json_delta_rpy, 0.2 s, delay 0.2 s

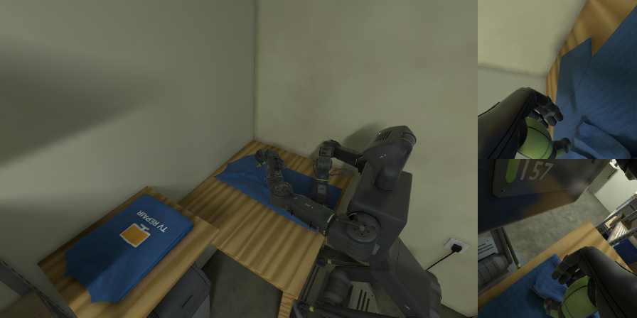R 212 -34 870, 0 -6 -100, -34 94 -6, 30, tips 15 24 124, 21 69 125, 4 69 125, -13 70 121, -28 72 109. L 643 -184 867, 54 6 -84, -26 96 -9, 27, tips 15 -26 124, 21 -68 125, 4 -68 125, -13 -69 122, -28 -71 109. Base. Camera 107 793 1745, 46 -65 -60, -83 -56 -2

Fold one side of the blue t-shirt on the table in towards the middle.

{"right": {"position": {"x": 0.0, "y": -0.5, "z": -18.1}}, "left": {"position": {"x": -0.1, "y": 0.2, "z": -18.7}, "rotation": {"roll": 0.2, "pitch": -0.2, "yaw": -0.1}, "grip": 0.29}}
